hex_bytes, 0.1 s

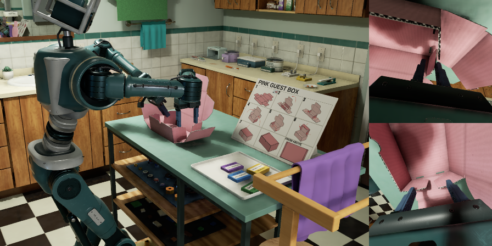R 16 553 1649, 1 100 0, 84 -1 54, 77. L -90 571 1839, 47 84 26, -50 1 87, 25. Base. Camera 641, 0 32 95, 100 0 0

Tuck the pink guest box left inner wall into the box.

8008008008008008004C17C38826CC83F80D7B6D09800800800
